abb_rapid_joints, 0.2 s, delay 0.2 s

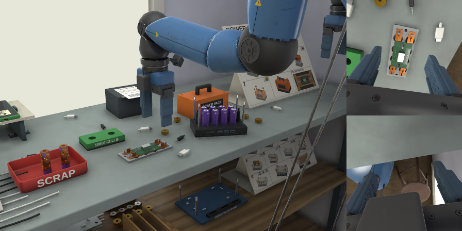R joints 40 2 113 0 -115 -40, 351 -443 189, 0 0 -100, 0 -100 0, 94. L joints 3 -1 98 0 -97 90, 429 231 90, -1 0 -100, -100 -4 1, 72. Torso joints 830. Base. Camera -272 706 417, 75 -56 -36, -60 -80 0
T_ROB_R: MoveAbsJ [40.0,2.0,112.7,0.0,-114.6,-40.1], vmax, fine, tool0;
T_ROB_R: g_MoveTo 94.0;
T_ROB_L: MoveAbsJ [2.5,-1.0,98.0,0.1,-97.5,89.8], vmax, fine, tool0;
T_ROB_L: g_MoveTo 71.5;
Set_torso [830.4];
Set_base [0.0,0.0,0.0];

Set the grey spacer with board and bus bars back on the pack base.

T_ROB_L: MoveAbsJ [7.4,-0.2,92.7,-0.4,-92.6,83.4], vmax, fine, tool0;
Set_base [0.1,-0.1,0.0];
